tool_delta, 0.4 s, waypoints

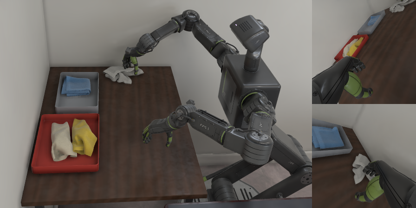R -74 1031 1831, 1 100 -1, -65 1 76, 67, tips 15 7 125, 21 88 125, 4 89 125, -12 89 122, -28 90 109. L 68 1032 1258, -1 100 6, 91 3 -42, 64, tips 15 -7 124, 21 -86 125, 4 -86 125, -13 -87 121, -28 -89 109. Base. Camera 1935, 3 56 83, 100 -6 0

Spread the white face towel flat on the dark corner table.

R497501503498500504499t500500500i500499500m500499500r500500500l500500500 L500500500500500500501t500500500i500500500m500500500r500500500l500500500 B500500500
